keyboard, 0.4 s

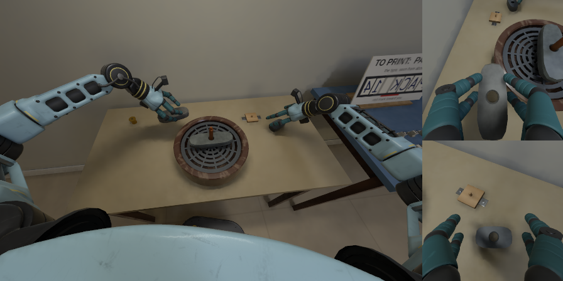R 326 492 471, -33 79 51, 83 0 55, 107, tips 18 -61 131, 19 61 131, -19 61 131, -19 -61 131. L -146 410 421, 58 80 19, 31 0 -95, 34, tips 19 25 131, 19 -25 131, -19 -32 132, -19 31 132. Base. Head 7 56. Camera 564, 0 83 56, 100 0 0

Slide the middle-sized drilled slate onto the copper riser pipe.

L> d66 r50 s46 e5 middle 0 4 -2 ring 0 -4 -3
